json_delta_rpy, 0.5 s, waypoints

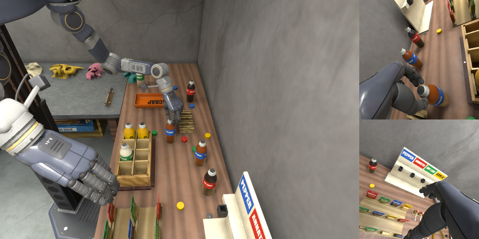R 430 -411 450, 0 0 -100, 100 0 0, 96, tips 15 -12 123, 21 106 124, 4 106 125, -13 107 122, -28 104 102. L 511 145 149, 0 0 -100, -70 71 0, 32, tips 15 -24 124, 23 -70 126, 7 -71 125, -10 -40 66, -21 -39 60. Base. Camera 636 -624 834, -8 75 -66, 99 14 4

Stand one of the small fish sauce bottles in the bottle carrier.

{"right": {"position": {"x": -0.2, "y": -0.5, "z": -0.1}}, "left": {"position": {"x": 0.1, "y": 0.1, "z": -12.1}, "rotation": {"roll": 0.0, "pitch": -0.1, "yaw": 0.0}, "grip": 0.10, "thumb": {"thumb_x": -0.1, "thumb_y": -2.6, "thumb_z": -0.8}, "index": {"index_x": 0.1, "index_y": 5.4, "index_z": 0.2}, "middle": {"middle_x": 0.0, "middle_y": 7.9, "middle_z": 0.0}, "ring": {"ring_x": -0.1, "ring_y": 0.1, "ring_z": 0.0}, "little": {"little_x": 0.4, "little_y": -0.9, "little_z": -0.8}}, "base": {"forward": -0.3, "left": -0.1, "turn_left": 0.0}}
